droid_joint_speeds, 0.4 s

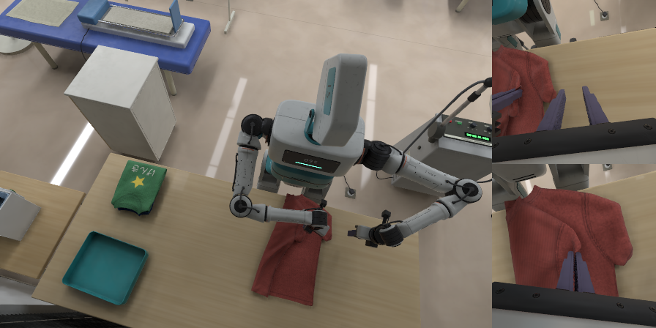R joints 69 -1 -92 97 -103 90 -60, 275 88 802, -15 1 -99, 36 93 -5, 4. L joints 108 78 -119 129 -80 80 -130, 279 287 879, -21 -14 -97, -3 99 -14, 37. Torso joints 348. Base. Camera 680 -133 2100, -45 -9 -89, -25 97 2

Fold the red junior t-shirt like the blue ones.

[0.07, 0.19, 0.19, 0.29, 0.12, 0.10, -0.04, 0.98, 0.00, 0.00, 0.00, 0.00, 0.00, 0.00, 0.00, 0.71, 0.000, 0.000, 0.000, 0.000]
